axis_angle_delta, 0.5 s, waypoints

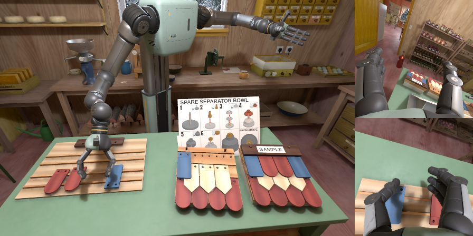R 370 -677 123, 46 -48 -75, -45 -85 27, 61, tips 0 -40 145, 23 38 146, 0 38 146, -23 39 146. L 626 264 543, 84 -54 -7, -50 -81 30, 126, tips 0 76 145, 23 -74 147, 0 -74 147, -23 -74 147. Base. Camera 902 -771 654, -60 59 -54, 70 72 0

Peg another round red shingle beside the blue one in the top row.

right position: -13.2 -5.4 -5.4; rotation: 0.90 0.13 0.42 4.8; gripper: 6.1; thumb: 0.0 0.0 0.0; index: 0.0 0.0 0.0; middle: 0.0 0.0 0.0; ring: 0.0 0.0 0.0
left position: 0.0 0.0 0.0; index: 0.0 0.0 0.0; middle: 0.0 0.0 0.0; ring: 0.0 0.0 0.0
base: 0.0 0.0 0.0
